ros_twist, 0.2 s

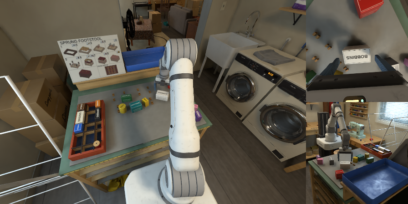R 645 -156 96, 1 0 -100, -55 -83 0, 110. Base. Camera -1 126 715, 65 -20 -73, -30 -95 0

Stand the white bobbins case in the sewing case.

twist: {linear: {x: 0.001, y: 0.000, z: -0.075}, angular: {x: 0.00, y: 0.00, z: 0.00}}
gripper: {position: 0.110}
cmd_vel: {linear: {x: 0.000, y: 0.000}, angular: {z: 0.00}}
